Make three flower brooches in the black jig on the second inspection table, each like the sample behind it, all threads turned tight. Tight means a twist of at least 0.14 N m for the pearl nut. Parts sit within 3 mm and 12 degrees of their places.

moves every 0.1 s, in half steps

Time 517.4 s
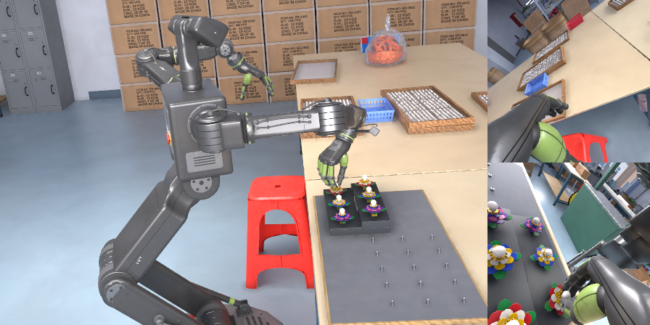C520 R554684683500600500415500447008t515536623i521559625m504558625r488554622l472557609e545617636 L498640810501600499402501480096t515512623i521394624m504394625r487393622l472396602e399597801

R497500496500598498500e502506445
R497500496502598500500
R497500496502598500500
R497500496500600500500
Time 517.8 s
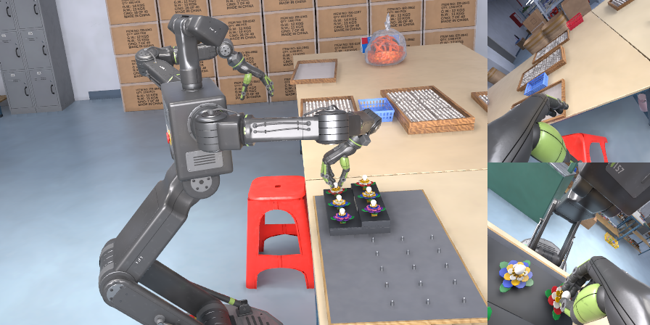C520 R554685683499600500402500520008t515536623i521559625m504558625r488554622l472557609e544618622 L498640810501600499402501480096t515512623i521394624m504394625r487393622l472396602e398596801

R497500496500600498500
R497500496502600498500e476486410 Le500500498
R496500499502600498500
R496500499502598498500
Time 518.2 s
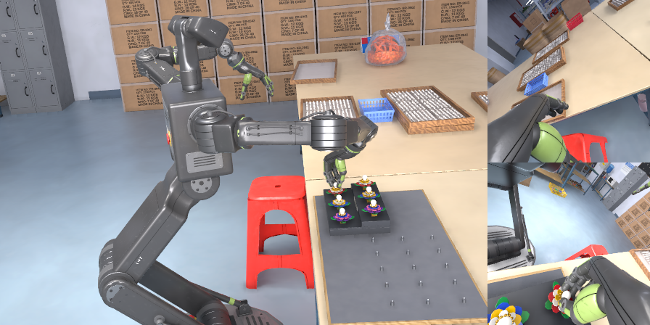C520 R554685683499600499443500582008t515536623i521559625m504558625r488554622l472557609e539616603 L498640810501600499402501480096t515512623i521394624m504394625r487393622l472396602e398596801

R498498498502592498500t501504499m500499500
R498498498502556500500t500501500i500499500
R498500498502520500500t500499500i500501500m500501500r500501500l500501500
R498500498t500497500i500503500m500503500r500504500l500504500
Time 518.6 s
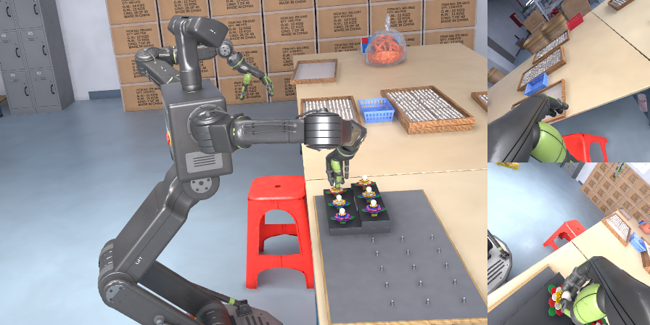C520 R554685683499600500475500597010t514534624i521560625m504559625r488555622l472557609e535612595 L498640810501600499402501480096t515512623i521394624m504394625r487393622l472396602e398596801

Rt500495500i500506500m500506500r500506500l500506500
Rt501494500i500507500m500507500r500511500l501508500
Ri500504500l500508500
Rr500506500l500506500
